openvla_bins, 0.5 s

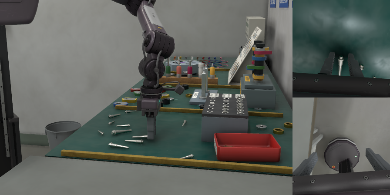R -486 118 858, 1 97 23, -99 4 -12, 110. L 17 114 1201, 1 97 23, -15 23 -96, 30. Base. Camera 1311, -1 -97 -23

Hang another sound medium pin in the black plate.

128 128 128 128 128 128 255 128 131 129 128 128 127 0 128 128 128
